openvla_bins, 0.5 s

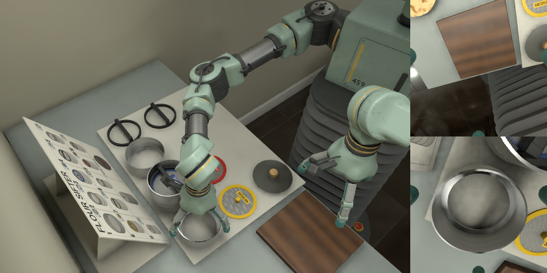R -17 213 931, 0 64 77, 82 -44 36, 142, tips 0 -79 147, 69 40 146, -68 39 147. L 285 110 761, 0 64 77, -79 -48 39, 142, tips 0 82 147, 71 -41 147, -71 -41 147. Base. Camera 1795, 1 -64 -77

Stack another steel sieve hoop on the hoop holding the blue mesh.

127 140 143 128 128 128 206 128 139 128 117 122 128 139 122 128 128 128 128 128 128 128 255 128 128 128 128 128 128 128 128 128 128 128 128
